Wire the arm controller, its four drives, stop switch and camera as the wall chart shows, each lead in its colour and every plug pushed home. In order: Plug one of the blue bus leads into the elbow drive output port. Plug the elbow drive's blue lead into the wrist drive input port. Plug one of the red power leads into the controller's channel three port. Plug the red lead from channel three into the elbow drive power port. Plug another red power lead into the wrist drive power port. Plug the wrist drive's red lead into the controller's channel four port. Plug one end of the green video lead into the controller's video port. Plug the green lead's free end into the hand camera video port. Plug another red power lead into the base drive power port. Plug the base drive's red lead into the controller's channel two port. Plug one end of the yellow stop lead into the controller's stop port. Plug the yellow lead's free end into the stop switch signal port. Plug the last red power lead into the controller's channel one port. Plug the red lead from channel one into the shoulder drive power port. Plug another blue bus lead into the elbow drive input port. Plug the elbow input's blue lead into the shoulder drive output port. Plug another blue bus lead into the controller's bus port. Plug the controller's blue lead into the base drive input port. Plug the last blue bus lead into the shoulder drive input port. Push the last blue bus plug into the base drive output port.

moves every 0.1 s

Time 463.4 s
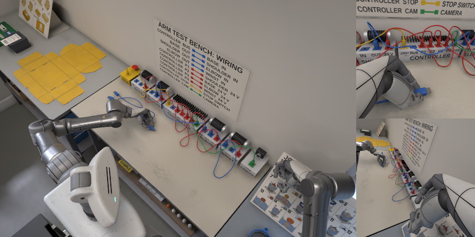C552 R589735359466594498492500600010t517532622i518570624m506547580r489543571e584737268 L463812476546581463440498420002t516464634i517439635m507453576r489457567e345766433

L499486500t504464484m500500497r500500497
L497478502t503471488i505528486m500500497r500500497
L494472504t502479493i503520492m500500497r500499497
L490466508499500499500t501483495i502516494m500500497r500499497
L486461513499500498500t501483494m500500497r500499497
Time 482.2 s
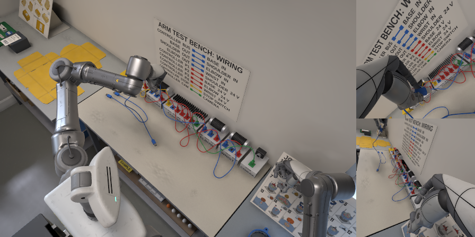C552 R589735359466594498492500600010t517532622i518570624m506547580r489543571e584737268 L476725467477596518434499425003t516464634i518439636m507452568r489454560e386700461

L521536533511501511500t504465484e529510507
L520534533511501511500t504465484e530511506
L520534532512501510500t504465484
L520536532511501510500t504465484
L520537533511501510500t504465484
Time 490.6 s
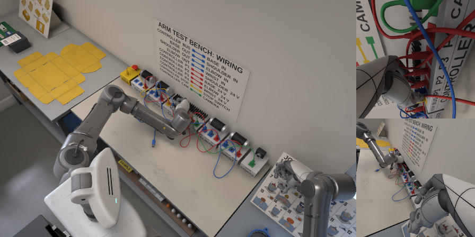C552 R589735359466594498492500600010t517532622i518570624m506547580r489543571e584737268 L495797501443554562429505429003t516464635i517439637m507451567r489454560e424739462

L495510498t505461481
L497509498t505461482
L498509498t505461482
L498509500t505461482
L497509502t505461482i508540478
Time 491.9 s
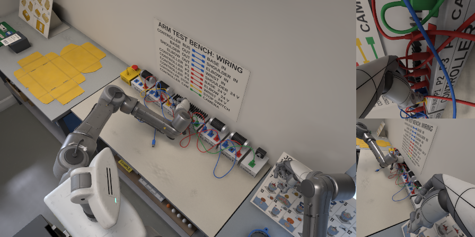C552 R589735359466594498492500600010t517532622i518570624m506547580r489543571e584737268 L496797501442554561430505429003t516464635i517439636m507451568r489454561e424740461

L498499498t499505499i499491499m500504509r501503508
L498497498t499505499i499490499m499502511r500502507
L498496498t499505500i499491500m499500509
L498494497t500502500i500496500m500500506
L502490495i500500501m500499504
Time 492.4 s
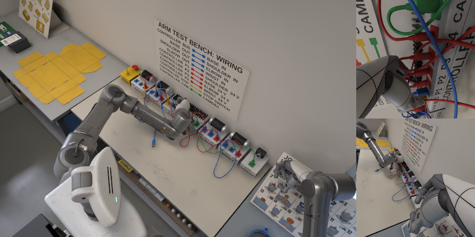C552 R589735359466594498492500600010t517532622i518570624m506547580r489543571e584737268 L496795499442554562429505429013t515470634i516428635m507453581r489457571e424739462

L505484490t500499500i500501500
L505477485i500502500m500499500e509490500
L501472483498501498500m500500498e499483503
L494471485494504495500
L488474487491506492500m500500498
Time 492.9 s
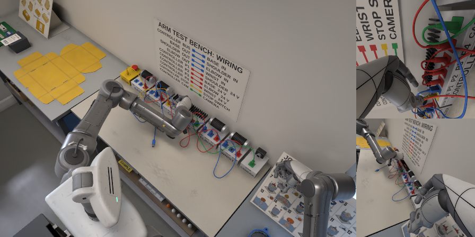C552 R589735359466594498492500600010t517532622i518570624m506547580r489543571e584737268 L497783492446558561427505431012t515469634i517430636m507453581r489457571e421732463

L485480488489507490500
L484486488487508490500
L485491488486509490500
L485494488486509490500
L484497488486509491500
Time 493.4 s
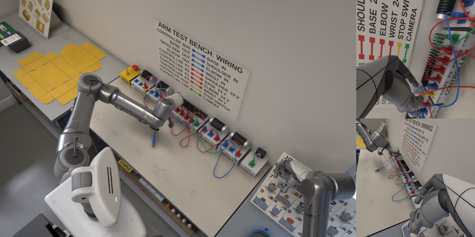C552 R589735359466594498492500600010t517532622i518570624m506547580r489543571e584737268 L490777485468579552418504443012t515469634i517430636m507452580r489457571e399725465

L485499489485509491500
L486501490485509492500e463487495
L486501490485509492500e464486493
L486502490484509492500e466489491
L487503491484509493500
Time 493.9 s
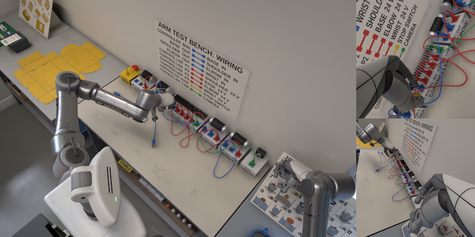C552 R589735359466594498492500600010t517532622i518570624m506547580r489543571e584737268 L485778479486593534411503455012t515469634i517430636m507452580r489457571e379719461

L487505491484509494500
L488504492484509494500
L488505492483509494500
L488506492483509495500
L488506492483508495500
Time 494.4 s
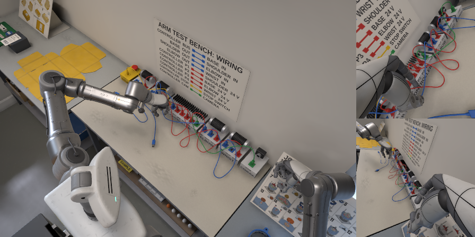C552 R589735359466594498492500600010t517532622i518570624m506547580r489543571e584737268 L478781472500600503404501472012t515469634i517430636m507452580r489457571e367713457

L489507492483508496500
L489508492483509497500
L490509493483509497500
L491511493483509497500
L491513493483509498500
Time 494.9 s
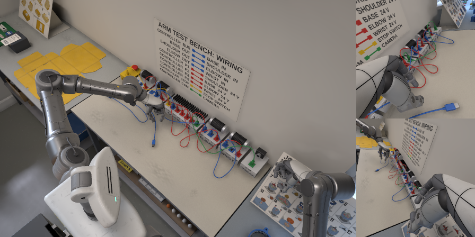C552 R589735359466594498492500600010t517532622i518570624m506547580r489543571e584737268 L473787467504596472401501488012t515469634i517430636m507452580r489457571e365712456

L492515494483509499500
L493518494483509500500
L494521494483509501500
L495523496486507500500
L497523497491505500500
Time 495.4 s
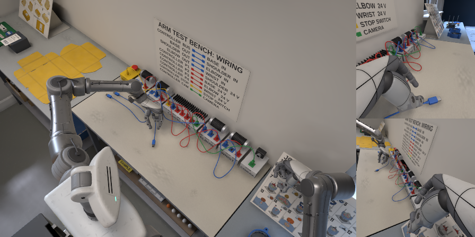C552 R589735359466594498492500600010t517532622i518570624m506547580r489543571e584737268 L469797463498583444400500504012t515469634i517430636m507452580r489457571e372725459

L498518498
L499509498499501501500
L499501499
L499499499500500500500
hold
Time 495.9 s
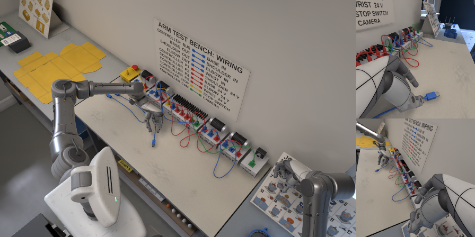C552 R589735359466594498492500600010t517532622i518570624m506547580r489543571e584737268 L469801462496581441400500507012t515469634i517430636m507452580r489457571e374729460

L499501497
L499504491
L499508485500500501500
L499512482500500502500
L499514482e503501501
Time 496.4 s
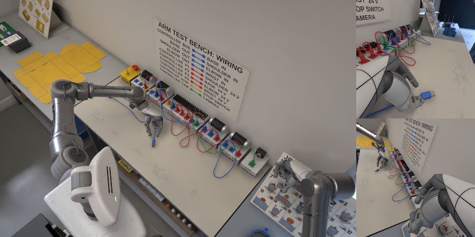C552 R589735359466594497492500600010t517532622i518570624m506547580r489543571e584737268 L469805457495581441400498507012t515469634i517430636m507452580r489457571e373730459

L500514487e504504501
L500512492
L499510495
L499507498
hold
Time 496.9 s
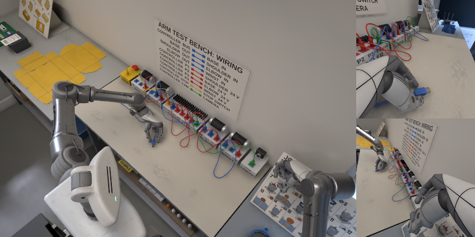C552 R589735359466594498492500600010t517532622i518570624m506547580r489543571e584737268 L469812453494581441400498507012t515469634i517430636m507452580r489457571e374732459

hold
hold
L499500499500500501500t500498500i500503500
Lt501496500i500505500
Li500506500
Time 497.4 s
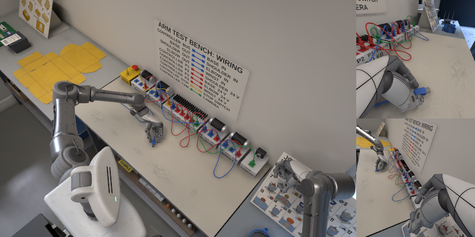C552 R589735359466594498492500600010t517532622i518570624m506547580r489543571e584737268 L469812453494580441400497507009t516468634i517432636m507453580r489457571e374732460

Lt500497501i500506500
Lt500497501i500506500
Lt500496500i500503499
Lt501493498i502509497
L499500500t502479492i504522491m500500497r500499498
